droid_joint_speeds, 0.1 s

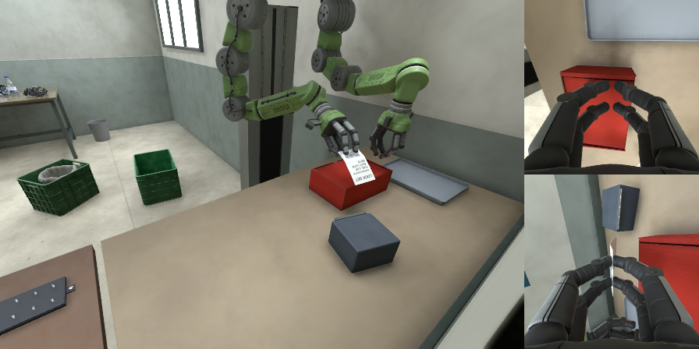R joints -38 -22 13 121 118 78 22, 489 -68 185, 86 -8 -50, -50 4 -86, 0, tips 18 -4 146, 18 6 145, -18 5 146, -18 -5 145. L joints -11 -10 70 46 124 144 -43, 487 110 141, -9 0 -100, 100 3 -9, 5, tips 18 11 147, 18 -11 147, -18 -11 146, -18 10 147. Torso joints 827. Base. Camera 940 -636 488, -75 44 -50, 50 87 1

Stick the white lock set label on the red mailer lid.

[-0.83, -0.01, 0.05, -0.01, -0.55, 0.50, 0.20, 1.00, 0.000, 0.000, 0.000, 0.000, 0.000, 0.000, 0.000, 0.000, 0.000, 0.000, 0.000, 0.000, 0.00, 0.00, 0.00, 0.00, 0.00, 0.00, 0.00, 0.96, 0.000, 0.000, 0.000, 0.000, 0.000, 0.000, 0.000, 0.000, 0.000, 0.000, 0.000, 0.000, 0.000, 0.000, 0.000, 0.00]
